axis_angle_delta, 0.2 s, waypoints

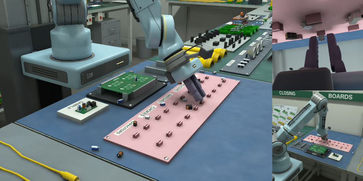R 603 -107 23, 62 -1 -78, 0 100 -1, 16. Base. Camera 839 -766 319, -50 78 -38, 84 54 0

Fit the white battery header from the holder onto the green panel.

position: 0.3 0.0 0.1; rotation: 0.02 1.00 0.01 13.3
base: 0.0 0.1 0.0
